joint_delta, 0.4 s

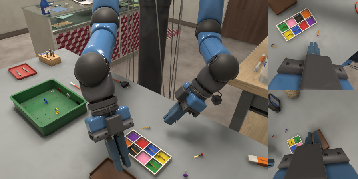R joints -1 40 55 18 -65 -33, 769 -136 98, 49 30 -82, 52 -86 0, 10. L joints -10 24 74 34 -90 -74, 581 3 59, 3 -57 -82, -100 -5 1, 2. Torso joints 682. Camera 1058 -110 503, -82 0 -57, 0 100 1

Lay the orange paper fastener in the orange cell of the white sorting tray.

R500500499500501500500 L378512478372705855498
